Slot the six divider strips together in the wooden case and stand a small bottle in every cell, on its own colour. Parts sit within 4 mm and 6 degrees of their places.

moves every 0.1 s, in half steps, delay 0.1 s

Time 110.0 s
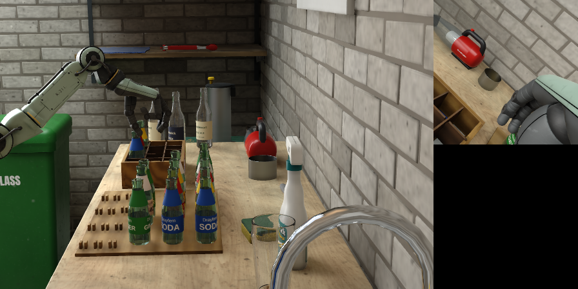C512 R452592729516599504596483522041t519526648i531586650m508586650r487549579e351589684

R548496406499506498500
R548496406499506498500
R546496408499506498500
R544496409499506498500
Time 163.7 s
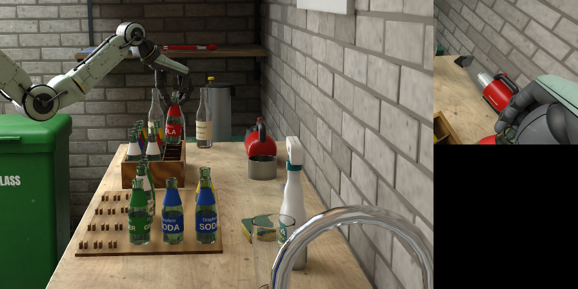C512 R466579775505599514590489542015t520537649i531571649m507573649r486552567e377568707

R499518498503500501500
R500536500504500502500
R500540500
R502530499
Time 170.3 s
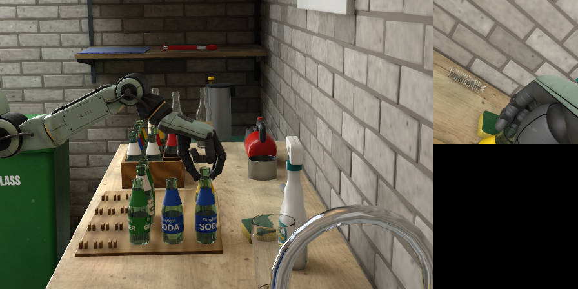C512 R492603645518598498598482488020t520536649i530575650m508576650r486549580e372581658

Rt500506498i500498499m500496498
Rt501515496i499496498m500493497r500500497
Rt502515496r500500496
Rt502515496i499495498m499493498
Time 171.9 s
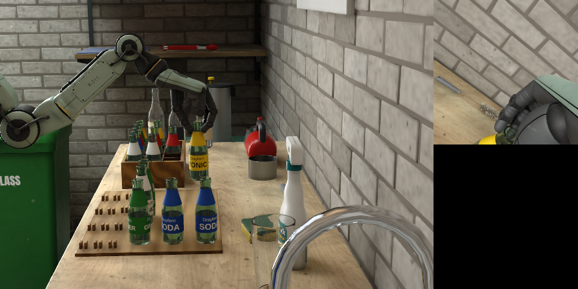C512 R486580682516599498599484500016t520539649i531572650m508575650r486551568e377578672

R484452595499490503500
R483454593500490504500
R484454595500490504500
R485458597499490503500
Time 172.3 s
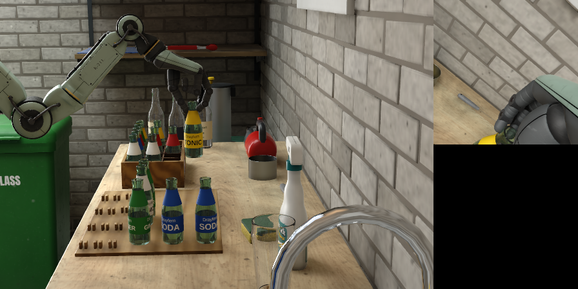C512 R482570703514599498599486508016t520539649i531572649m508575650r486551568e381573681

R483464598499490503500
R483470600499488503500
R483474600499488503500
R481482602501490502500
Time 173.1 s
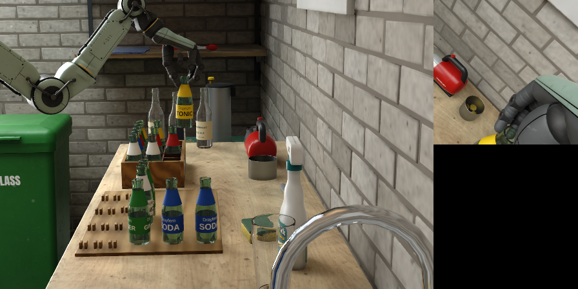C512 R475559748510599499597490523016t520539649i531572649m508575650r486551568e385562705

R482502603501490502500
R482502603501490502500
R480502604501490502500
R480502604501490502500
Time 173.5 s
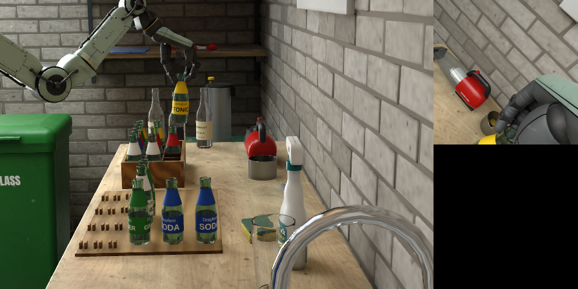C512 R471560772509600499595492531016t520539649i531572649m508575650r486551568e384556716

R482502603500490500500
R483510600500490500500
R485524597501490502500
R486550580501490502500
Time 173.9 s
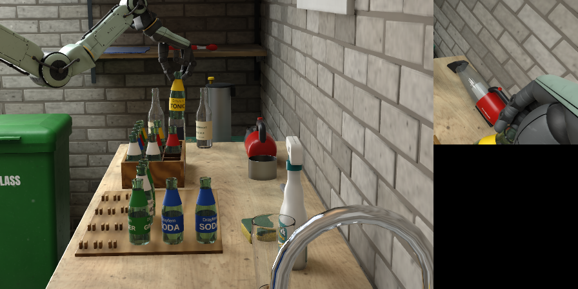C512 R467562795507600498592494538016t520539649i531572649m508575650r486551568e382547727

R489570559501492502500
R496570531501494502500
R499554510502496499500
R502528499
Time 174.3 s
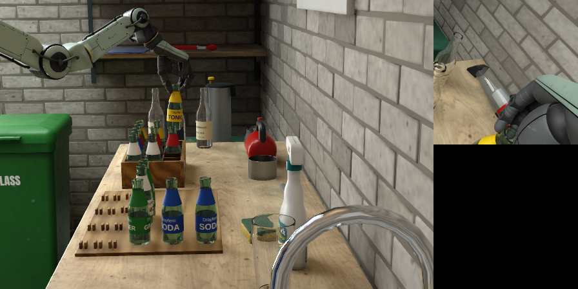C512 R464575809505600498590496544016t520539649i531572649m508575650r486551568e380543732

R501508497
R501498497
hold
hold
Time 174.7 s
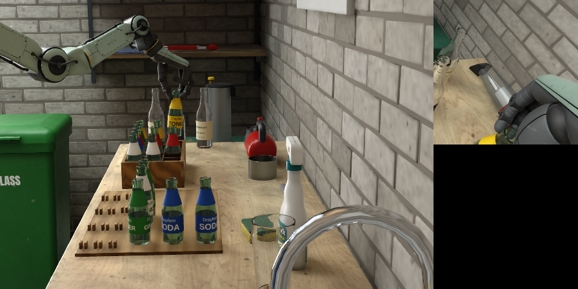C512 R464579809506600499589495544016t520539649i531572649m508575650r486551568e379545731

hold
R500516500497500502500
R499534503493500504500
R499538506495500503500
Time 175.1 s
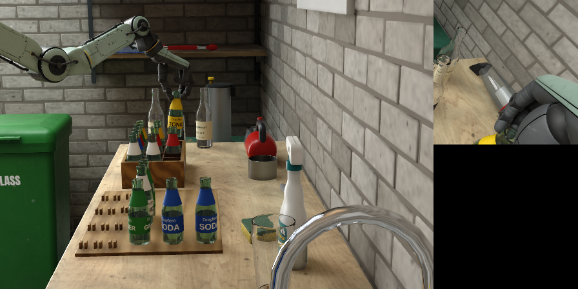C512 R465579809506600499589495544016t520539649i531572649m508575650r486551568e380545731

R500530504
R501520502
R503510501
R498508497502500499500
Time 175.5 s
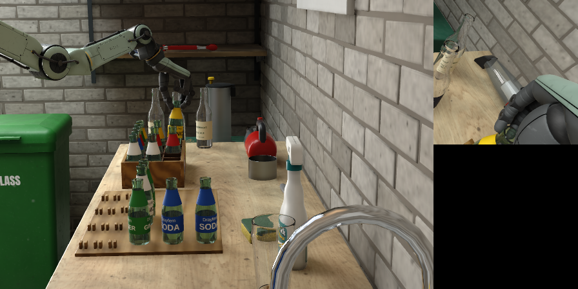C512 R465587810504600495590499544016t520539649i531572649m508575650r486551568e380543732

R492518491504500495500
R486538485510500489500
R482552483515500486500
R484554486511500491500
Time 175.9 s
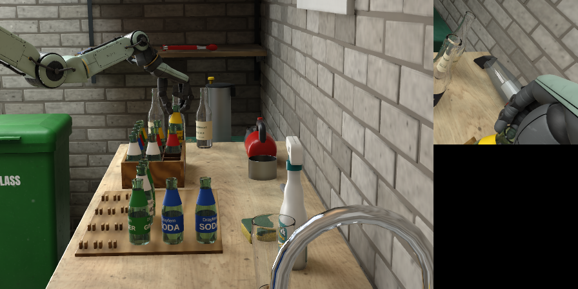C512 R464592808508600499589493544016t520539649i531572649m508575650r486551568e376551728

R490546492506500494500i498491497m500490496r500501500
R498530497
R499518498
hold
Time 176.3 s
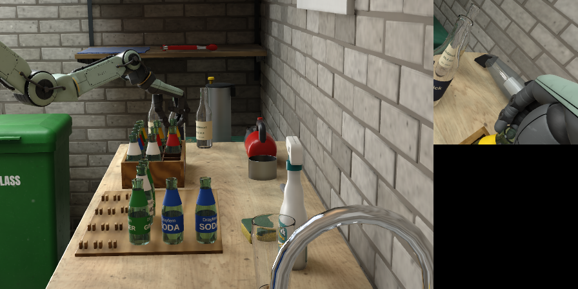C512 R462602806513599505589486544016t520539649i531572649m508575650r486551568e371561723

hold
Rt501515496i498493498m500493498
R500498500t500505499i499498499m500497499
Rt500499500i500501500m500501500
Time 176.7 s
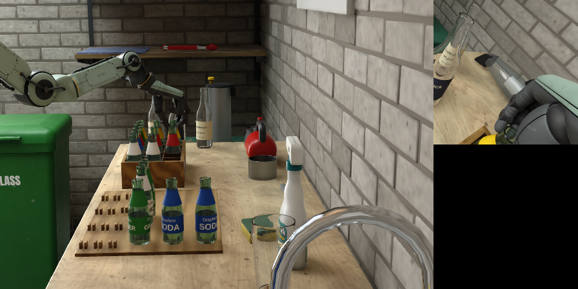C512 R462603806513599505589486544016t520539649i531572649m508575650r486552568e371561723

R500496500
Ri500501500m500501500
R500492500t500500499i500501500
R500474500t500498500i500503500m500503500
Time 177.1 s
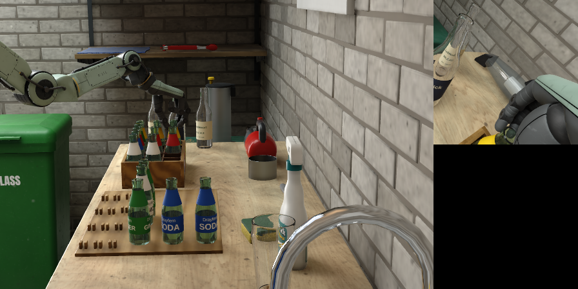C512 R462602806513599505589486544020t520536649i531574650m508577650r486552568e371561723

R500458496t500493500i500508500m500507500r500499503
R504454472500502500500t500490500i500511500m500510500r500499506
R508458445500506500500m500507500r500499506
R514476420500510500500m500503500r500499507
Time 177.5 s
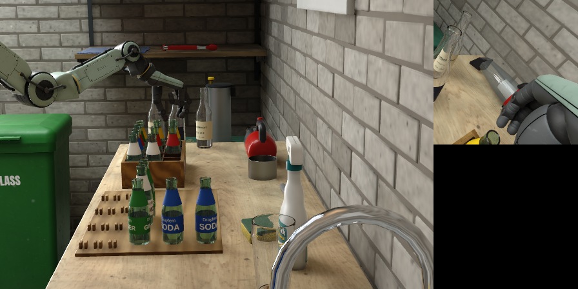C512 R462594802514599505589486543036t520529649i531583650m508585650r486551572e372561722

R518492404500510500500r500499506
R520500396500512500500r500498505
R517500395500512500500
R517502395498512501500
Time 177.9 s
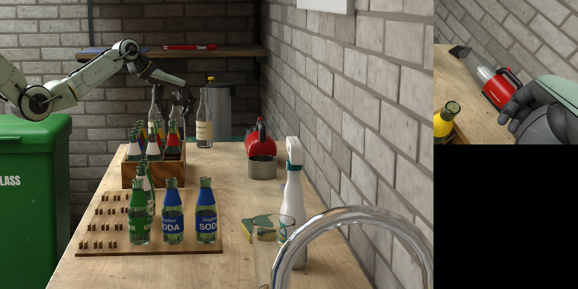C512 R466591781515599505593485535041t520526649i531586650m508587650r486549579e371569712

R517502395498512501500
R518500397500512500500
R518500397499512498500
R518500397499512498500
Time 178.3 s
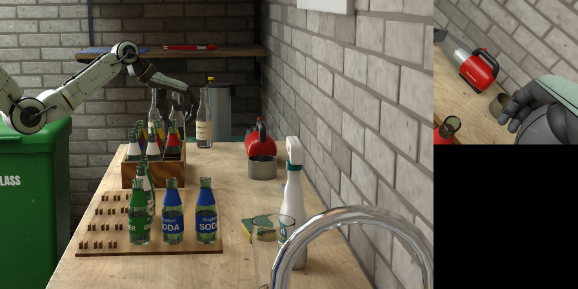C512 R470591758515599504595484526041t520526649i531586650m508587650r486548579e369576701

R518502397498512501500
R518500397498510501500
R518498397499510498500
R518500397499512498500
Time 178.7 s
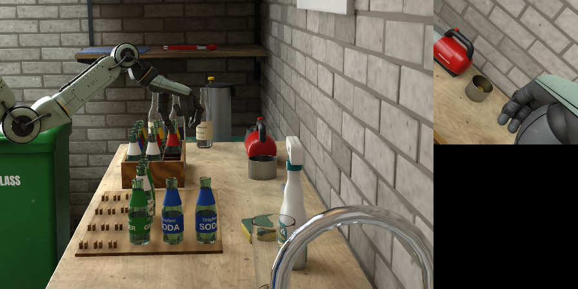C512 R473591738516599502597484519041t520526649i531586650m508587650r486548579e368580691

R516500398500512500500
R516498398500512500500
R516500398500512500500
R519500398499512498500
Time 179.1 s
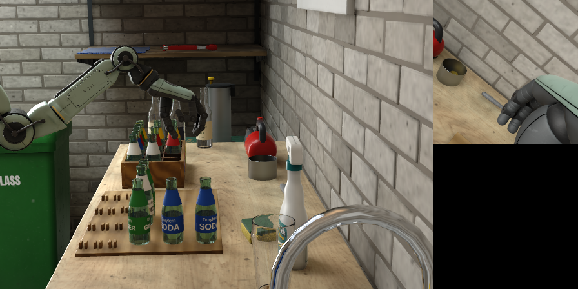C512 R478591711517599501598483509041t520526649i531586650m508587650r486548579e368582682

R518498397497512499500
R516498398498512501500
R517498400500512500500
R519500398499512498500
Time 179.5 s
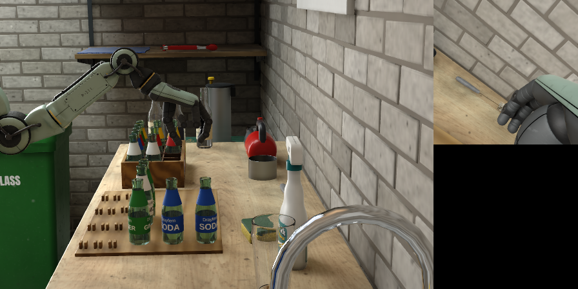C512 R482591688517599500599483501041t520526649i531586650m508586650r486548579e368583674

R518500397499512498500
R518498397499512498500
R518498397499510498500
R516498398499510498500
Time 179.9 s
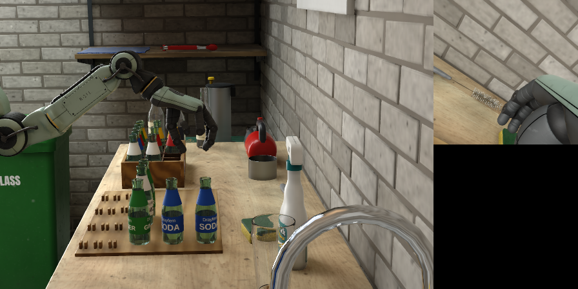C512 R486591665518598498598482492041t520526649i531586650m508587650r486548579e370582666

R516498398499512498500
R516500398500512500500
R519498398500512500500
R519498398499512498500
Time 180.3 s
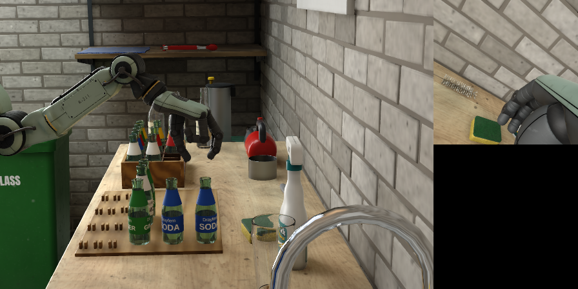C512 R490590642518598497597482484041t520526649i531586650m508587650r486548579e374580658

R517500402501512497500
R510506425499510498500
R506512454499506498500
R503510482
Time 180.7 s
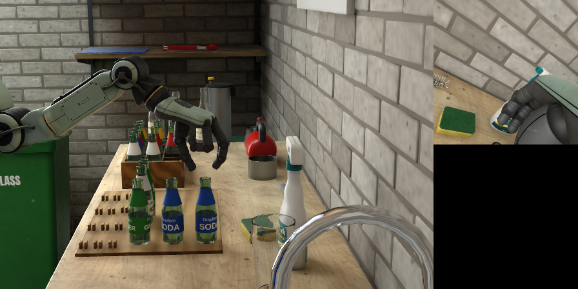C512 R493591623518598496595481476041t520526649i531586650m508587650r486548579e377576650

hold
hold
hold
R500512500t500502500i500499500m500498500
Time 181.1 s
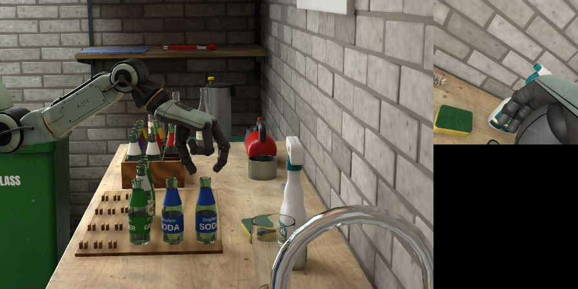C512 R493592622519598496595481476041t520526649i531586650m508586650r486548579e377576649

R498526501t500505500i500496500m500494500
R498536501498502501500
R498536501t500504500i500496500m500494500
R500530500t500504500i500496500m500494500
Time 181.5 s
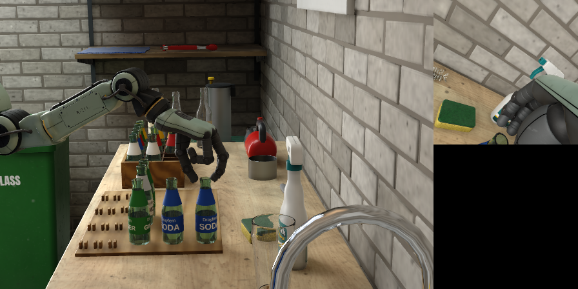C512 R493598622518598495595481475033t520530649i531583650m508581650r486548579e375577650

R500526500i500496500m500494500
R499516498t500504500i500496500m500494500
Rt500504500i500496500m500494500
Rt499504500i500496500m500494499
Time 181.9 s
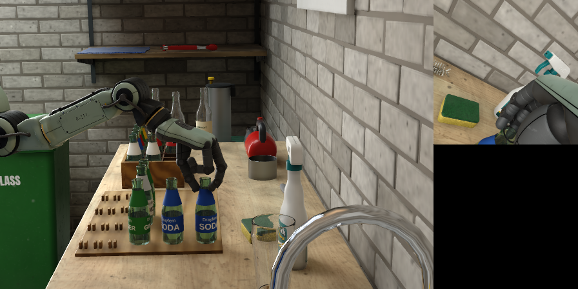C512 R493603622518598495595481475023t520534649i531578650m508574650r486548579e374579651

Rt499499500i500496500m500499499
Ri500495500
Ri500495500
Ri500495500
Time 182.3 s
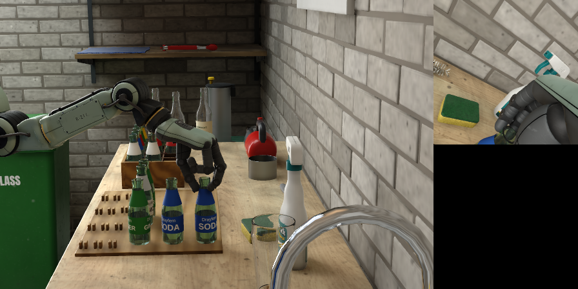C512 R493603622518598495595481475021t519533649i531573650m508573650r486548579e374579651

Rt500505499i499499499m500499499
Rt501512497i499497498m500496498r500501498
Rt502514497i499497498m500495498r500500496
Rt502514496i499494498m500494498
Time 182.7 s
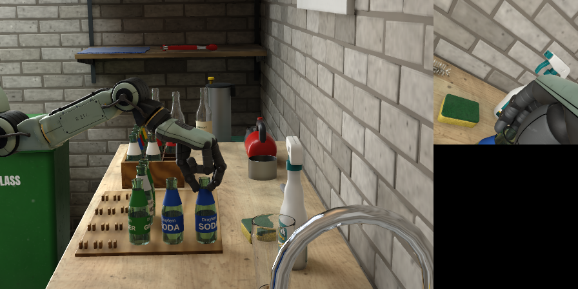C512 R493603622518598495595481475018t519535648i531572649m508573649r486549578e374579651

Rt501513497i499493498r500500497
Rm499493498r500500497
Rr500500497
Rr500501497
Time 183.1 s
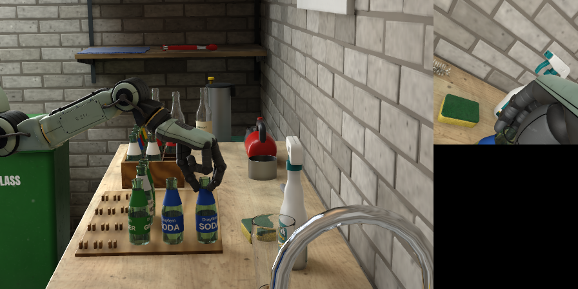C512 R493603622518598495595481475017t520536648i531572649m508572649r486549574e374579651

R499496503r500501497
R500478507
R499460517500498500500r500501497
R497460552500492500500t501514496r500501497
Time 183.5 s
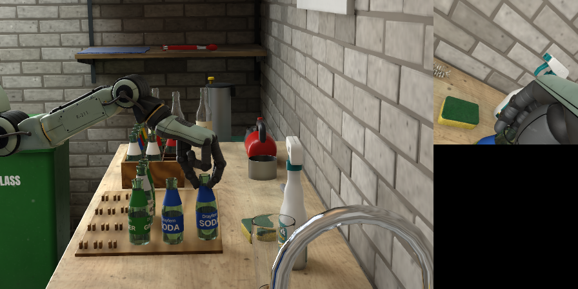C512 R493601622518598495595481475016t520536648i531571649m507572650r486550571e374578651

R496472588500488500500
R496476606497488499500t501516495i498493498m500493497r500501498
R496478606497488499500t501518494i498492497m500492496
R495478605500488500500t501519494i498491497
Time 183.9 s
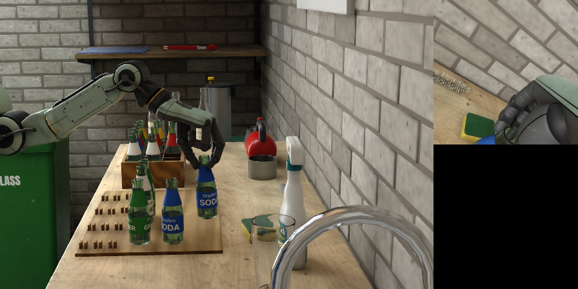C512 R492594639519598495596480482016t520536648i531571649m507572650r486551568e374579656

R495478602500488500500
R495478602498488501500
R495480605498488501500
R496478606500486500500
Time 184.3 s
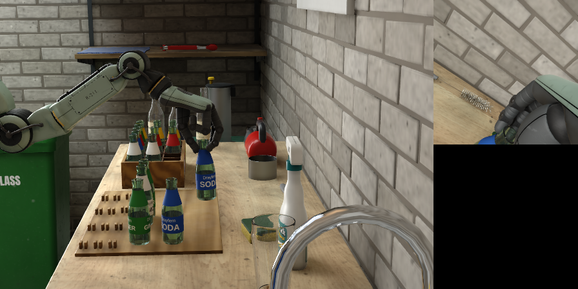C512 R491589665519598495598480493016t520536648i530571649m507572649r486551567e374580665

R495478605500486500500
R495476602500488500500
R495478602498488501500
R496478604498488501500
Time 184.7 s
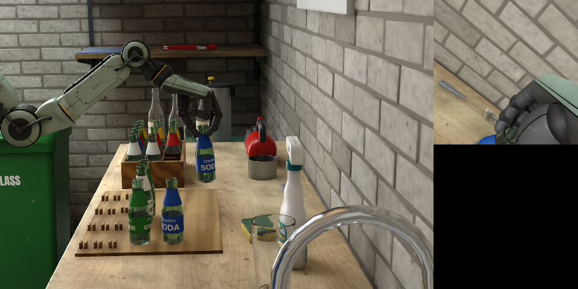C512 R490584689520598496598480502016t520537648i530571649m507572649r486551567e376578674

R496478604500488500500
R495478605499486498500t500518494
R494478603499486498500
R494476603500488500500
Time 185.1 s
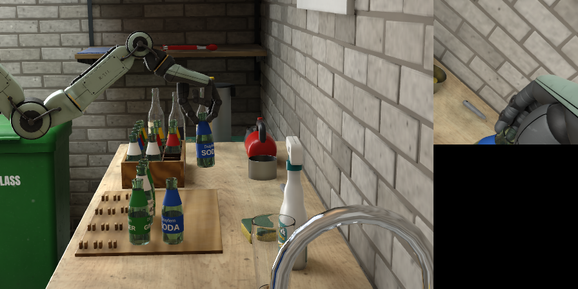C512 R490580712520598497597480512016t520537648i530571649m507572649r486551567e379575683

R491478602500488500500
R481478602500486500500
R469480597497486499500
R453480591497486499500
